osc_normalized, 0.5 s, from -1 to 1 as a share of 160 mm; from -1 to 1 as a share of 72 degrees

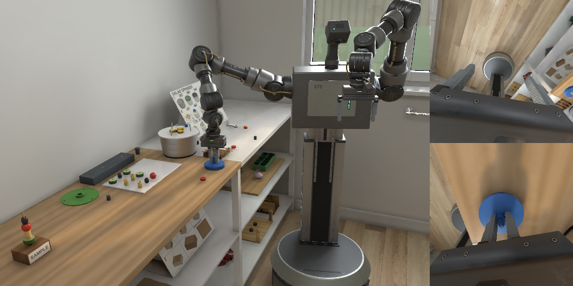R 275 -532 32, 0 0 -100, -13 -99 0, 18. L 454 56 300, 0 0 -100, 0 -100 0, 110. Base. Camera 1943 -207 743, -92 -18 -34, -17 98 -4

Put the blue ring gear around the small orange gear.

[-0.001, -0.002, 0.240, 0.000, 0.000, 0.000, 0.99, 0.000, 0.000, 0.000, 0.000, 0.000, 0.000, -1.00, 0.000, 0.000, 0.000]
